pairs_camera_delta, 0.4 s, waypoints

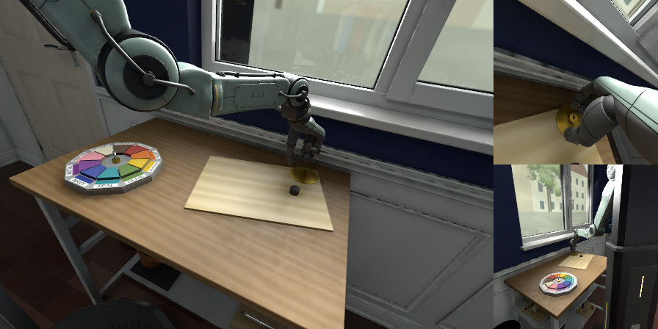R 171 -24 736, -10 84 53, 81 -24 53, 45, tips 19 24 149, 30 88 150, 8 88 150, -14 49 80. Camera 440, 10 -84 -54

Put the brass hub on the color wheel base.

position x=+33 y=+22 z=+15 rotation rx=+0.7 ry=-0.5 rz=-0.3 grip=+1 thumb thumb_x=+0 thumb_y=+0 thumb_z=+0 index index_x=+0 index_y=+0 index_z=+0 middle middle_x=+0 middle_y=+0 middle_z=+0 ring ring_x=+0 ring_y=+0 ring_z=+0
